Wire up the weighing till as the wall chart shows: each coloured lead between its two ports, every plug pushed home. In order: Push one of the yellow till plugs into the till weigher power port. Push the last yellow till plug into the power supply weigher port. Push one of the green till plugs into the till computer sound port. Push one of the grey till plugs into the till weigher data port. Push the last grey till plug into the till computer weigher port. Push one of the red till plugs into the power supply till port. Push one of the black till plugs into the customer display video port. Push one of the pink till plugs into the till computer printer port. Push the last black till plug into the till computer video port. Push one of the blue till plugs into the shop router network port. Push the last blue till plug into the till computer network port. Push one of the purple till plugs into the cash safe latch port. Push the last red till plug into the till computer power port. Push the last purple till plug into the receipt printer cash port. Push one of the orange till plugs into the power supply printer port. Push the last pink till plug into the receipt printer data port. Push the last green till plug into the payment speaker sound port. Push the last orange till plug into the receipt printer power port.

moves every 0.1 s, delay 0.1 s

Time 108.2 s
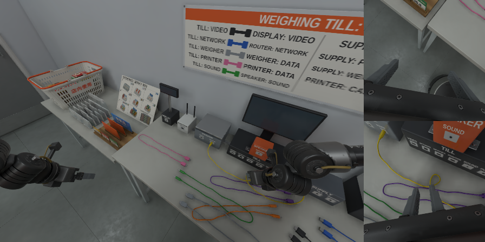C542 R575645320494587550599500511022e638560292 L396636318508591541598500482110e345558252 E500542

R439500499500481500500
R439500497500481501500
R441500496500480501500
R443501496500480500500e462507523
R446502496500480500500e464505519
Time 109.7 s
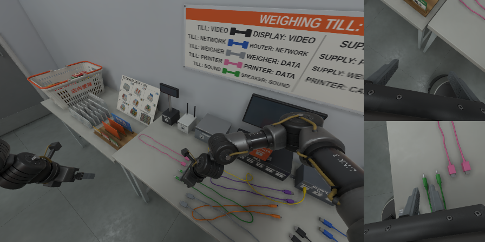C542 R502655323458587526553500585022e591575318 L397636318508591541598500482110e345558252 E500542

hold
hold
hold
R497503502
R493507505500499500500
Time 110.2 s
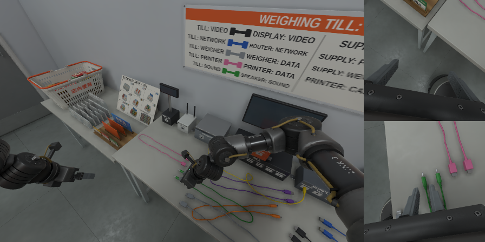C542 R503657324458587527553500584022e592577318 L396636318508591541598500482110e345558252 E500542

R489511507
R488514508
R491516506
R496516503
R499513501
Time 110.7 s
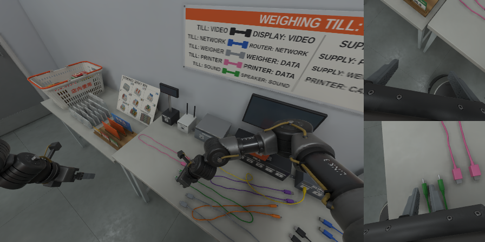C542 R498662326458587526553500585022e587581317 L396636318508591541598500482110e345558252 E500542

R500509500
hold
R500502500
hold
R500500499500500500478
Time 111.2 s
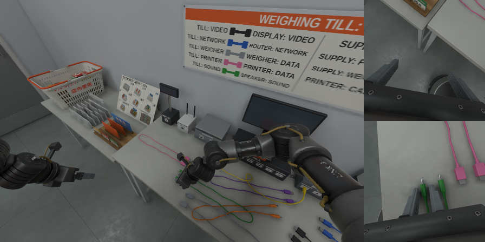C542 R498666327458587526553500585022e587584316 L396636318508591541598500482110e344558252 E500542

hold
hold
hold
hold
hold
